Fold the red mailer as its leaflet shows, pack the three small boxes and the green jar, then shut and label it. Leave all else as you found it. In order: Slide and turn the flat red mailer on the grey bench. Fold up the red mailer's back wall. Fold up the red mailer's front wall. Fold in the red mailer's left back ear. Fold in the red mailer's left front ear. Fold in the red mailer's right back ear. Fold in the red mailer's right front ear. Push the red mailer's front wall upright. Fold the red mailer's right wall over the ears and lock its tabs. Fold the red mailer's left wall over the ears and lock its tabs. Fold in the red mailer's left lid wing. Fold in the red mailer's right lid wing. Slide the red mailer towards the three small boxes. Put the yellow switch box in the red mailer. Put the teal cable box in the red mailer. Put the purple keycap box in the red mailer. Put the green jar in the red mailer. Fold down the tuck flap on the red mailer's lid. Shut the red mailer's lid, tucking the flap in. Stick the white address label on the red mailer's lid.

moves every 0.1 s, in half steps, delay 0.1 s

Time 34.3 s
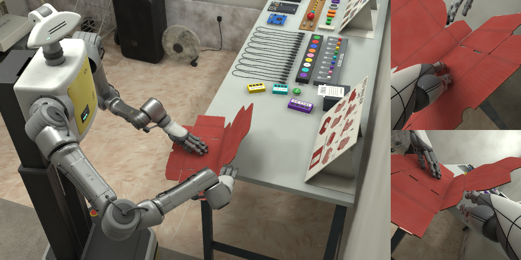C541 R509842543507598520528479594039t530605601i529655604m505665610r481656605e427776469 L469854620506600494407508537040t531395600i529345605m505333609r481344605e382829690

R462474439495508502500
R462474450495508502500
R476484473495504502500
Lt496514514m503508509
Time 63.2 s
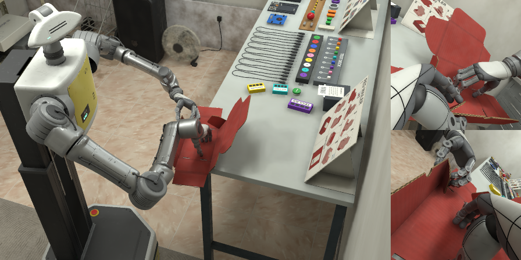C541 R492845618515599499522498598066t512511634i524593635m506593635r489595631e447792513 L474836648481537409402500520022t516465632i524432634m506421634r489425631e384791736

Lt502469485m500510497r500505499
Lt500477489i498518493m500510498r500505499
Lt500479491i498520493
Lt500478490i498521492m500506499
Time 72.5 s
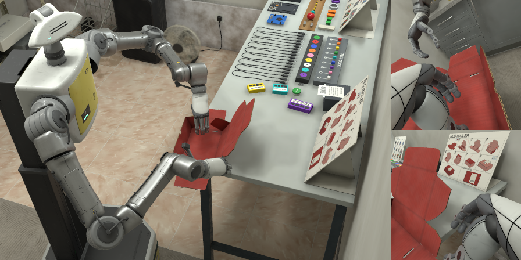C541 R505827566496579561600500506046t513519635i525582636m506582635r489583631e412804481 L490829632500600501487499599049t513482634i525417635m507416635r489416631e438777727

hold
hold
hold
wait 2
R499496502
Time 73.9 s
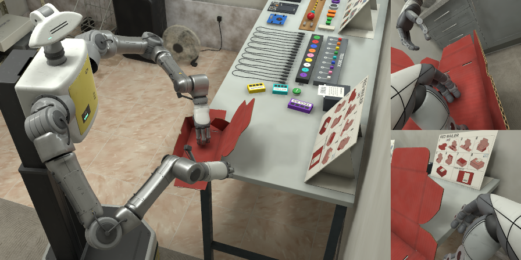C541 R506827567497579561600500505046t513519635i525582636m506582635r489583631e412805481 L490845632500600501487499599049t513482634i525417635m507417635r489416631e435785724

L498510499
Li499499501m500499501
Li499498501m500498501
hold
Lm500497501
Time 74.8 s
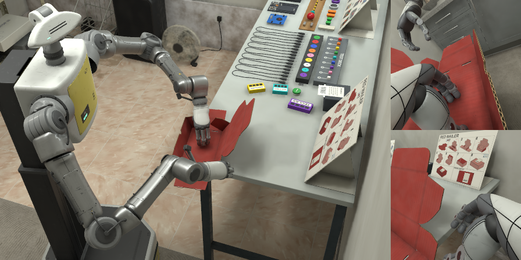C541 R505827567497579561600500505046t513519635i525582636m506582635r489583631e412805481 L490845632501600499488501599049t513482634i524417636m506416635r489416631e435785724

L499518502m500500501
Lm500500501
R502502501500504500500 Lm499500500
R515514500504516500500 Lm499500500
R529528499509528499500 Lm500500499
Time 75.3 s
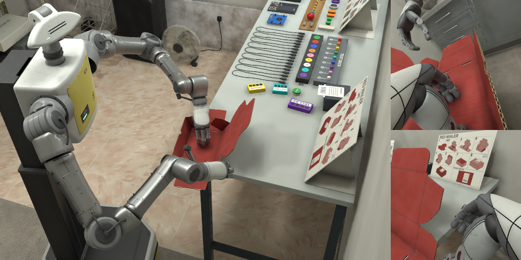C541 R507828566500578563600500499046t513519635i525582636m506582635r489583631e411807484 L490845632501600499487501599049t513482634i525416636m506416636r489416631e435785724

R532532502509530499500 Lm501500500
R532528507509528499500
R532526511510520497500
R531522519508512497500
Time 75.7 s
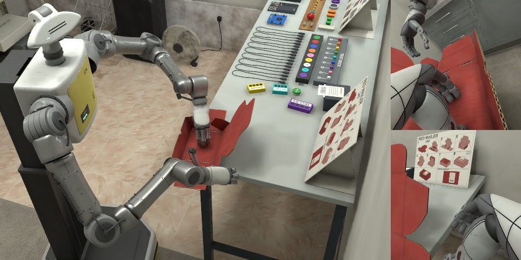C541 R515834568513573567598500481046t513519635i525582636m506582635r489583631e408816495 L490845632501600499487501599049t513481634i525416636m507416635r489416631e435785724

R532518539507506499500 L497518501t500502500
R533512552507504499500 Lm499501500
R521506539505502498500
Lt500501501
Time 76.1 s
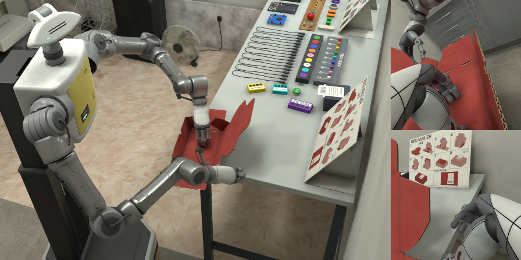C541 R521837577516570570597500478046t513519635i525582636m506582635r489583631e411819505 L490845632501600499487501599049t513482634i525416636m506416635r489416631e435785724

hold
hold
hold
hold
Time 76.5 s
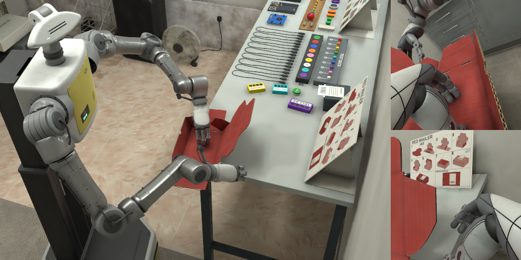C541 R521837576516569570597500478046t513519635i525582636m506582635r489583631e411819505 L490845632501600500487501599049t513482634i525416636m506417635r489416631e435785724

R502500501
Lt500502500i501498500
hold
R500500500
Lm501499500
hold
R488500504504500500500e492502494 Lt500502501
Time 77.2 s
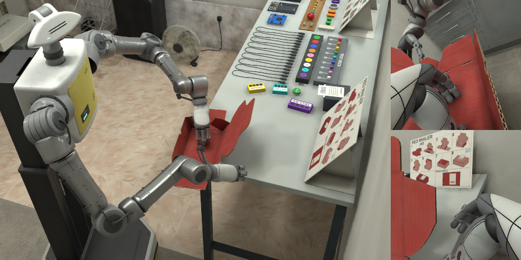C541 R521837577516569570597500478046t513519635i525582636m506582635r489583631e411819506 L490845632501600499487501599049t513482634i525416635m507417635r489416631e435785724

R466502514512500496500
R453504520519500497500
R454504522521500496500
R460508525522500494500
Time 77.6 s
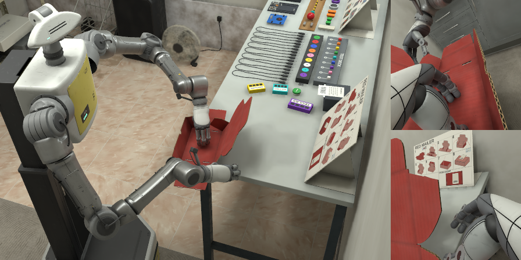C541 R512837581518558579597500478045t514520634i525582636m506582635r489583631e402824506 L490845631501600500487500599049t513482634i525416635m507416635r489416631e435785724

R464508529526500494500t500499499
R471506529526500494500 Li500498500
R479506530524500495500 Lt499503501m499500500
R487504538519500497500t500497500
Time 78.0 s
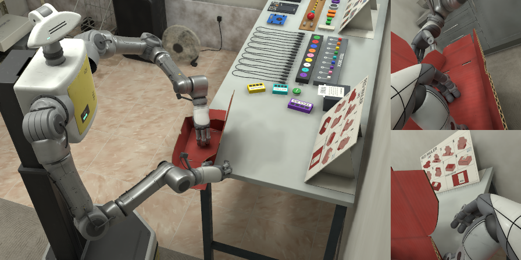C541 R506838588520542588597500478044t514521633i525582636m506582635r489583631e393828511 L490845631501600500487500599050t513482634i525416635m506416635r489416631e435785724

R496504546512500498500
R506502559507500499500
R512500570t499497501
R510498560
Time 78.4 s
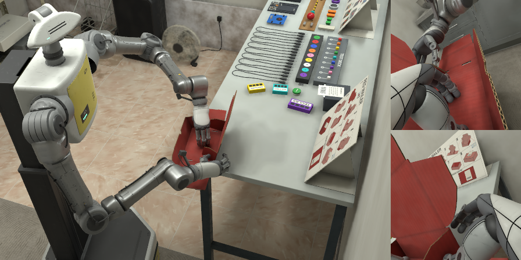C541 R507838599520538590598500478047t513518634i525582636m506582635r489583631e393831522 L490845631501600500487500599050t513482634i525416635m506416635r489416631e435785724

R505500530 Lt500503500i500499501
Li500500501
Rt500501500
Rt500502500
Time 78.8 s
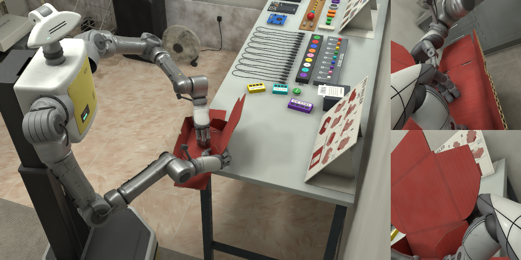C541 R508838603521538590597500478049t513517634i525582636m506582635r489583631e394831526 L490845631501600499487501599050t513482634i525416636m506416635r489416631e435785724

Rt500501500i500496500m500496500r500497500
Ri500493500m500493500r500493500
Ri500499500m500490500r500490500
Ri500502500m500489500r500489500
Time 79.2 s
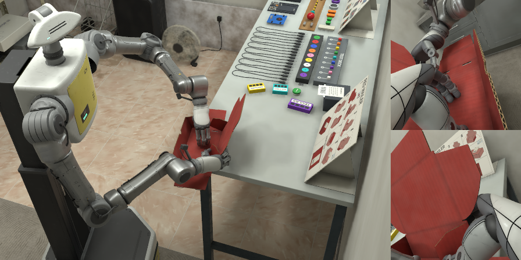C541 R508838603521538590597500478042t513517634i525577636m506575635r489577631e394831526 L490845631501600499487501599050t513482634i525416636m506416635r489416631e435785724

Rt501509499i499495499m500499499r500495500 Li500500499
Rt501509499
Rt501510499i500492499m500503499r500499500
Rt500507499i500496500r500498500
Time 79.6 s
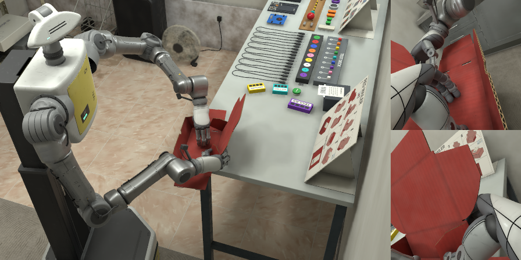C541 R508838603521538590597500478033t514524634i524573635m506574634r489571631e394831526 L490845631501600500487500599050t513482634i525416635m506416635r489416631e435785724

Rt499505499m500498500r500497500 Lm501500500
Rt499505499i500497500m500497500r500497500
Rt499506499i500496499m500497500 Li500501501
Rt499507499i500496499m500497500r500498500
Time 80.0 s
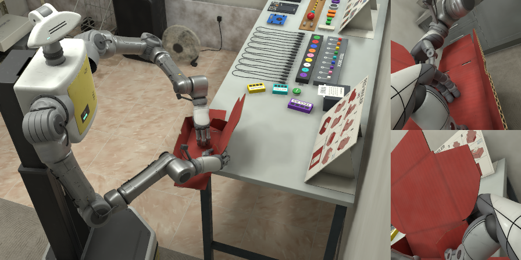C541 R508838603521538590598500478026t515528633i525570635m506571634r489568631e394831526 L490845631501600500487500599050t513482634i525416635m507416635r489416631e435785724

Rt499507499i500495499m500497500r500498500
Rt498507499i500494499m500497500r500498500 Li500501500
Rt498507499i499493499m500497500r500498500
Rt498508498i499492498m500496499r500497500
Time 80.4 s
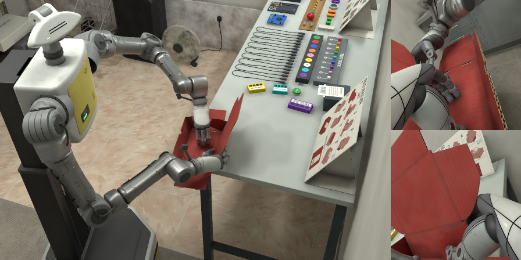C541 R508838603521538590597500478017t516534633i525567635m506567634r489565631e394831526 L490845631501600499487501599050t513482634i525416635m507416635r489416631e435785724

Rt497509498i499492498m500496499r500497500
Rt497509497i499491498m500496499r500497500
Rt497508498i499492498m500496500r500497500 Lt500502500
Rt496508498i499492498
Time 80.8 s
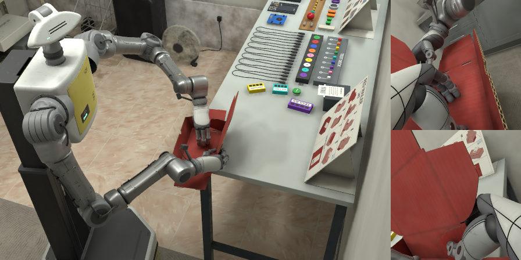C541 R508838603521538590597500478007t517539632i524562634m506562633r489562631e394831527 L490845631501600499487501599050t513482634i525416635m507416635r489416631e435785724

Rt495502500i500495499r500498500 Lt500502501
Rt495501500r500498500
Rt495500500i500497500r500497500 Lt500501501
Rt497498500i500499500m500501501
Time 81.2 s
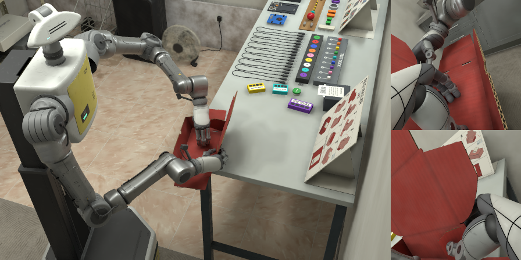C541 R508838603521538590597500478007t517538633i525562635m506561634r489559631e394831526 L490845631501600500487501599050t513482634i525416635m507416635r489416631e435785724

Rt497498500 Li500502500
R501500498t499500500r500501500
R503500493t500502500i500500499m500499499
R502500486t500502500m500500499r500502500
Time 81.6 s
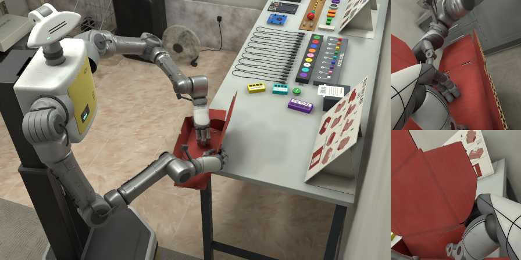C541 R508838602521538590597500478010t516536633i525562635m506562634r489559631e394831526 L490845631501600500487501599050t513482634i525416635m507416635r489416631e435785724

R500500478t500501500i500501500r500502500
R495498470t500500499i500501500m500502500r500502500
R493498458t500499499i500501500m500503500r500503500
R491498449497500501500t499495500i500505500m500507501r500506500e494490446
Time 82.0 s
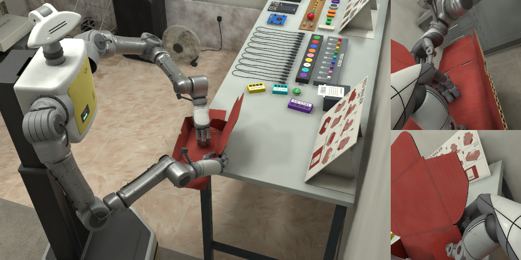C541 R507838594521538590597500478013t516535633i525565635m506563634r489562631e393830520 L490845631501600500487501599050t513482634i525416635m507416635r489416631e435785724

R487498441496500500500t498488501i500512500m500511501r500510500e493488439
R481494436493500501500t498486501i500514500m500514501r500516500e485486436
R473492433488500504500t498487501i500513501m500513501r500512500 Li500502500
R469490440483500504500t499493500i500507500r500512500
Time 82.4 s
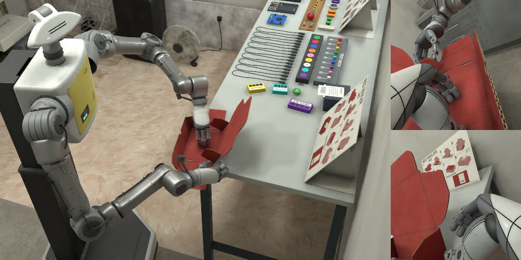C541 R503837580520545587597500477043t514521634i525580635m506579635r489577631e389827506 L490845631501600500487501599050t513482634i525416635m507416635r489416631e435785724

R463488453481500503500t500497500m500505500
R458488481481498505500m500502500
R455490510481498505500 Li500502500
R446492532481500505500
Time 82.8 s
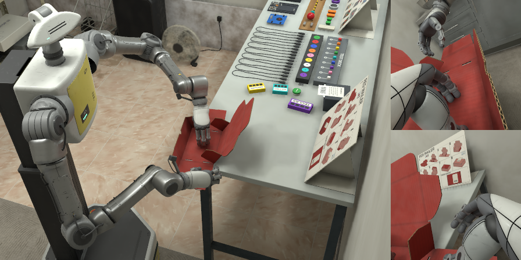C541 R493835577519558579597500477047t513519634i525582635m506582635r489583631e384826501 L490845631501600500487501599050t513483634i525416635m507416635r489416631e435785724

R437492543481500505500
R432492545483498504500
R428494540486498503500e466512525 Lt500500501
R421496528490498503500e453510515
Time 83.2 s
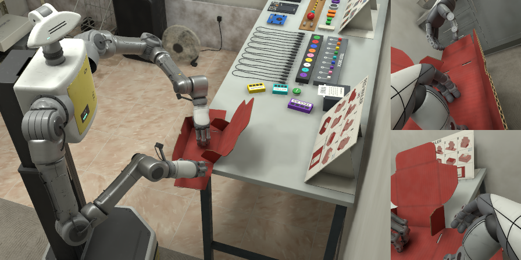C541 R477834585517568571597499477047t513519634i525582635m506582635r489583631e376830508 L490845631501600500487500599050t513482634i525416635m507416635r489416631e435785724

R416496515493498501500e439506507
R412498503495500502500e427500498
R407500494495500502500
R414500493 Lt500501500
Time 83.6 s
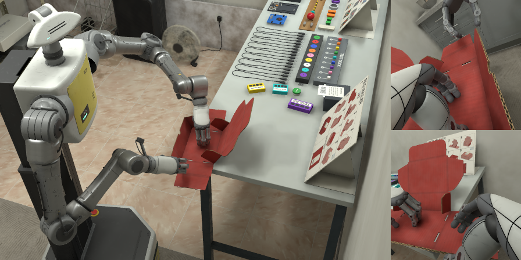C541 R460834585517571568597499477046t513519634i525582635m506582635r489583631e360830509 L490845631501600500487500599049t513482634i525416635m507416635r489416631e435785724

R429498495497498501500
R452504517502498501500
R480510550506498500500
R496508552506498500500
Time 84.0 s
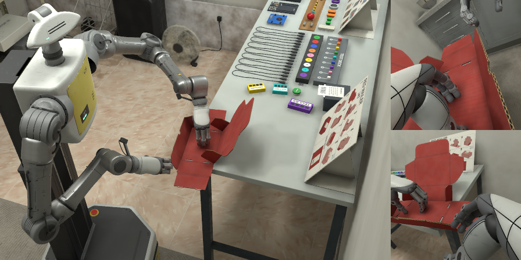C541 R449835590516570569597500477046t513519634i525582635m506582635r489583631e349830513 L490845631501600500487500599050t513483634i525417635m507416635r489416631e435785724

R500504526
hold
hold
hold
